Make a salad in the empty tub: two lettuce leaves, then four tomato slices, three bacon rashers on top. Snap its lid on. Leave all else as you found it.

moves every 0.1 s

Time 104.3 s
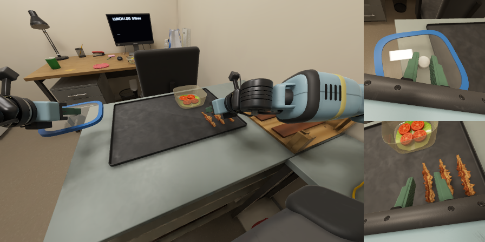C541 R532575355474567570594500535038e621537298 L409563334502560580600500498022e373549224 E478541

hold
hold
R497514506
R495527512e492505507
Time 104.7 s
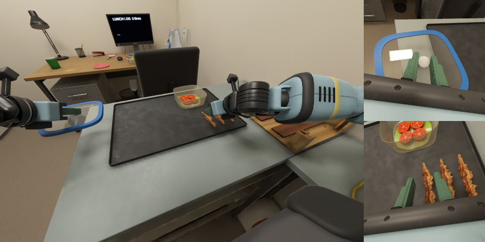C541 R532577356474567570593500536038e621537299 L409563334502560580600500498022e373549224 E478541

R495531513499500500500
R497526510
R498520505
R500512502
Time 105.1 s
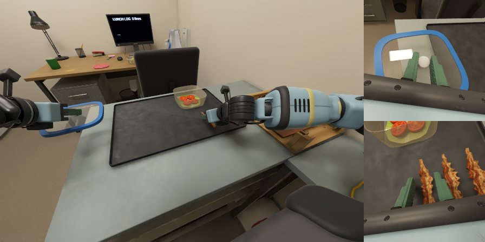C541 R530590361474567569593500536038e618541301 L409564334502560580600500498022e373549224 E478541

R500506500
R500504500
R500502500
hold
R500502500499500499469
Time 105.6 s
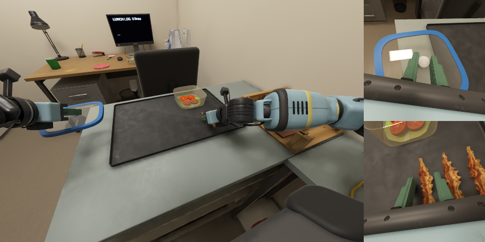C541 R530590361473567569593500536038e618542301 L409563334502560580600500498022e373549224 E478541

hold
hold
hold
R501502500500500500497
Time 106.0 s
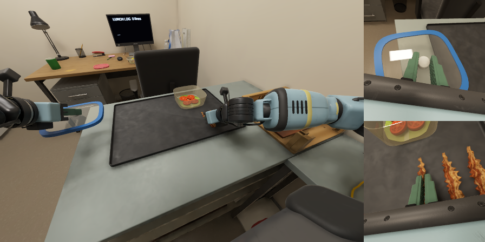C541 R530591361474568569593500536004e617542302 L409563334502560580600500498022e373549224 E478541

hold
R500502500499500500504
hold
hold
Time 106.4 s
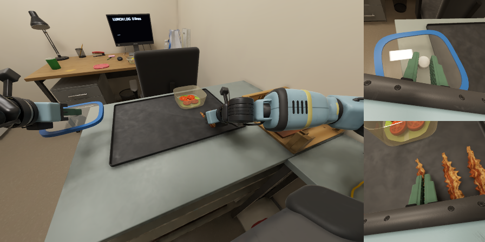C541 R530591361474568569593500536004e617542302 L409563334502560580600500498022e373549224 E478541

hold
hold
R500488500
R499473501
R496461505499500500500e496482502
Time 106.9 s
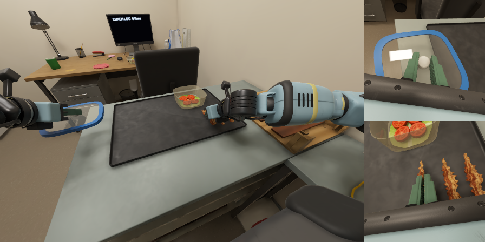C541 R529583361474568569593500536004e618540301 L409563334502560580600500498022e373549224 E478541

R493456510
R487459518499500499500
R483467525
R477479533499501500500
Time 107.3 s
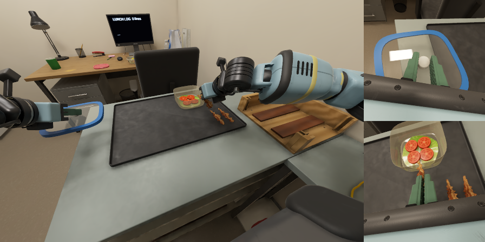C541 R523567370475569568594500535004e611533305 L409564334502560580600500498022e373549224 E478541

R475491538498501500500e465491519 Le500500501
R473499539e462493518
R473501539500500499500
R474503538500500499500
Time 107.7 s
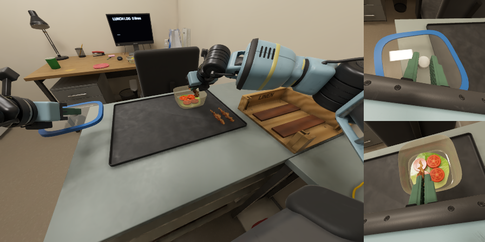C541 R512566387476571566594500535004e595530313 L409563334502560580600500498022e373549224 E478541

R476504536
R481505529499501500500
R486504521
R492502512
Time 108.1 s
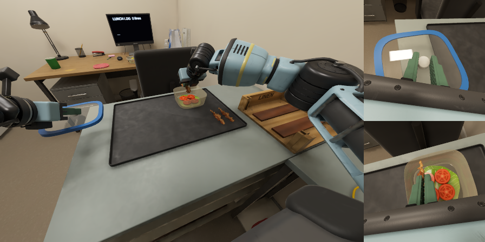C541 R504567398476572565594500534004e580531317 L409563334502560580600500498022e373549224 E478541

hold
hold
hold
hold
R500501500
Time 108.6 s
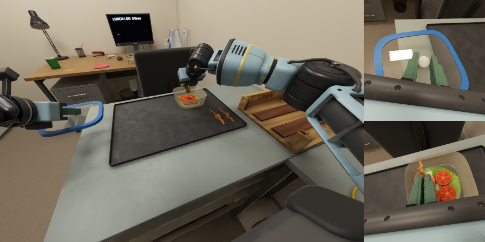C541 R504567398476572565594500534004e579531317 L409563334502560580600500498022e373549224 E478541

hold
hold
hold
R500514500
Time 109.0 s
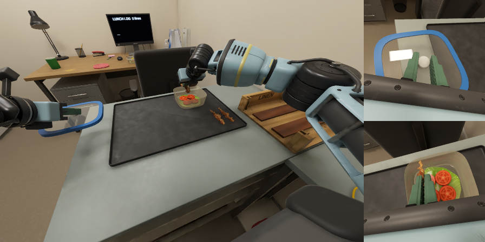C541 R504568398476572565594500534004e579531317 L409563334502560580600500498022e373549224 E478541

R501529500e501508501
R501534501e501512501
R500527501e500512501
R500519500
